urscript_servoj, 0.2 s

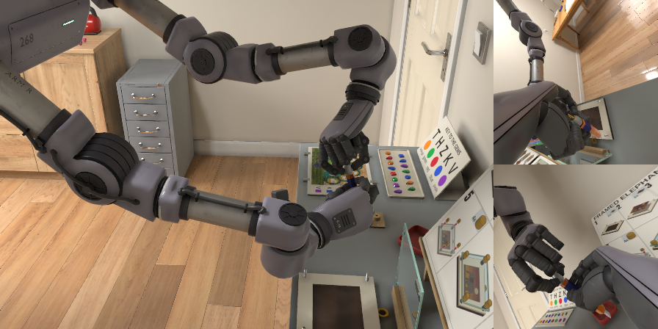R joints 36 -8 43 97 -53 -42, 641 73 193, -1 98 -19, 91 8 40, 8, tips 15 34 124, 21 58 125, 5 57 125, -12 43 56, -28 40 51. L joints 54 -9 51 33 -108 -131, 632 80 215, 34 -23 -91, 75 66 12, 5, tips 15 -32 108, 22 -59 109, 5 -45 63, -12 -43 57, -28 -40 51. Torso joints 632. Base. Camera 703 -782 712, -27 83 -49, 96 29 -3
servoj([0.6368, -0.1349, 0.7558, 1.7013, -0.9264, -0.7313]) # right
rq_move(233) # right
set_thumb([0.015, 0.034, 0.124]) # right
set_index([0.021, 0.058, 0.125]) # right
set_middle([0.005, 0.057, 0.125]) # right
set_ring([-0.012, 0.043, 0.056]) # right
set_little([-0.028, 0.040, 0.051]) # right
servoj([0.9394, -0.1577, 0.8872, 0.5783, -1.8925, -2.2779]) # left
rq_move(242) # left
set_thumb([0.015, -0.032, 0.108]) # left
set_index([0.022, -0.059, 0.109]) # left
set_middle([0.005, -0.045, 0.063]) # left
set_ring([-0.012, -0.043, 0.057]) # left
set_little([-0.028, -0.040, 0.051]) # left
set_torso([0.632])
set_base([0.000, 0.000, 0.0000])

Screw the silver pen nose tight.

servoj([0.6375, -0.1350, 0.7554, 1.7009, -0.9256, -0.7306]) # right
rq_move(255) # right
set_thumb([0.019, 0.070, 0.106]) # right
set_index([0.020, 0.042, 0.118]) # right
set_middle([0.005, 0.037, 0.113]) # right
set_ring([-0.012, 0.042, 0.056]) # right
set_little([-0.027, 0.040, 0.051]) # right
servoj([0.7775, -0.0910, 1.1555, 0.7785, -1.7440, -1.8224]) # left
rq_move(236) # left
set_thumb([0.015, -0.030, 0.108]) # left
set_index([0.022, -0.061, 0.109]) # left
set_base([0.000, 0.000, -0.0001])
